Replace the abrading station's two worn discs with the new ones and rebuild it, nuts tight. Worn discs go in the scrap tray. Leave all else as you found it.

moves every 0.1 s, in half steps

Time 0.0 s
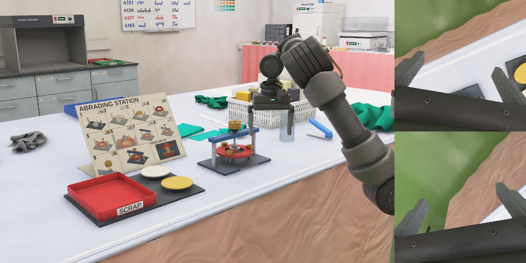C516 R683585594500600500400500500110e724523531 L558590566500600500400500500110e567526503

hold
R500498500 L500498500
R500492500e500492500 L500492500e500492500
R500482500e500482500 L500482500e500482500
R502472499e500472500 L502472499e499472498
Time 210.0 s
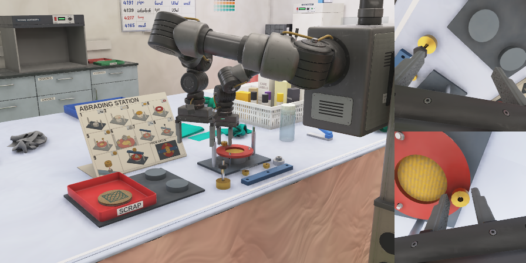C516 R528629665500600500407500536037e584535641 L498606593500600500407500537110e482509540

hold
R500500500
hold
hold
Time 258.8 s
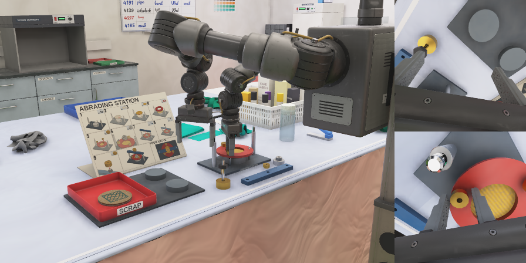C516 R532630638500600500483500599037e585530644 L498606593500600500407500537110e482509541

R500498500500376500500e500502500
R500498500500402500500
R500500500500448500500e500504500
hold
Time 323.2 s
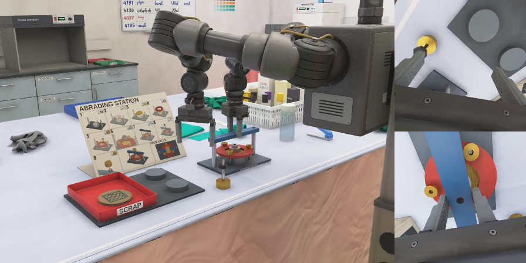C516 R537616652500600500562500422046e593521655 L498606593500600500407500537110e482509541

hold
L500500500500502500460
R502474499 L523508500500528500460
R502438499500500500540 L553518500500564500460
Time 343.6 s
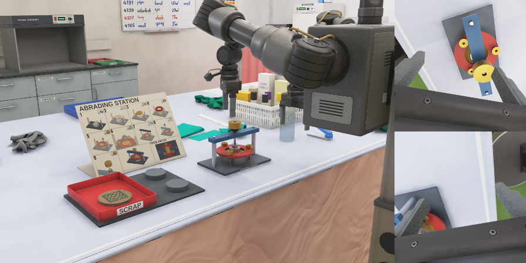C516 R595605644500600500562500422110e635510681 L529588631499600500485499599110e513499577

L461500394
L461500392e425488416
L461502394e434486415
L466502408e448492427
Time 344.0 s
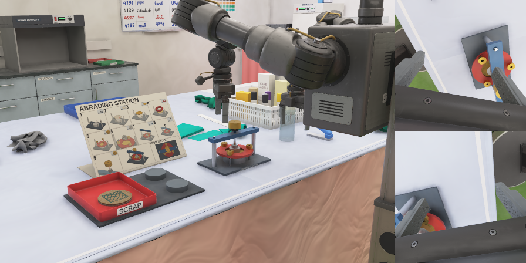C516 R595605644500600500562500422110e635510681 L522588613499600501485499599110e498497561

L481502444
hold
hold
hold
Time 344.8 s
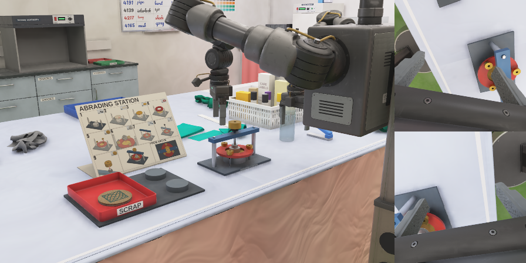C516 R595605643500600500562500422110e635510681 L519588606500600500485500599110e494497555

hold
hold
hold
hold
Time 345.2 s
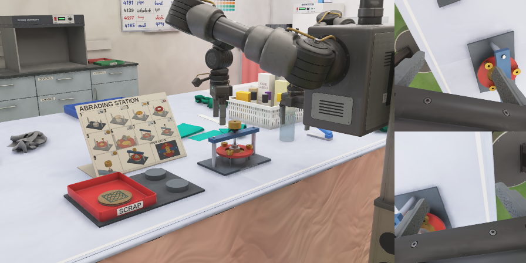C516 R595605644500600500562500422110e635510681 L519588606500600500485500599110e494497555

hold
hold
hold
hold
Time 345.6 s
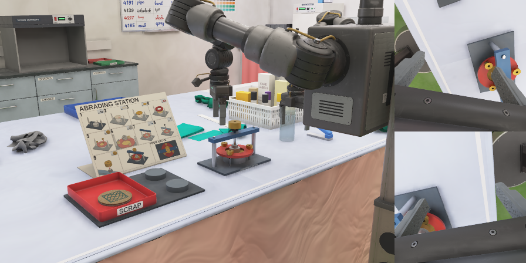C516 R595605644500600500562500422110e635510681 L519588606500600500485500599110e494497555

hold
hold
hold
hold
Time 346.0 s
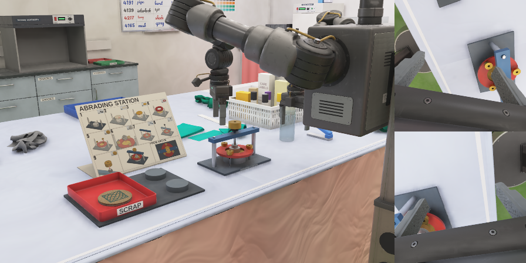C516 R595605644500600500562500422110e635510681 L519588606500600500485500599110e494497555

done
